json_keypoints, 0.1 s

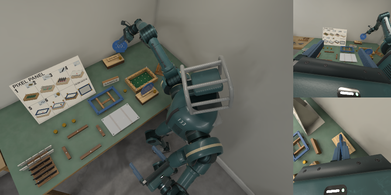R 314 -704 205, 70 -6 -71, -9 -100 0, 4. L 356 198 393, 42 -90 -7, -90 -41 -13, 110. Base. Camera 448 367 1157, -19 -50 -85, -97 24 8
{"right": {"points": [229.9, -696.6, 290.5, 315.3, -692.3, 205.4, 313.0, -716.3, 205.4]}, "left": {"points": [305.1, 306.9, 401.8, 297.3, 171.7, 384.8, 414.5, 225.3, 402.2]}, "base": [0.0, 0.0, 0.000]}

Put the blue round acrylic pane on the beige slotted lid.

{"right": {"points": [253.2, -709.0, 276.5, 337.2, -693.8, 191.6, 338.4, -713.8, 191.5]}, "left": {"points": [305.0, 306.6, 401.9, 297.2, 171.5, 384.8, 414.4, 225.0, 402.2]}, "base": [-0.1, -0.1, 0.000]}
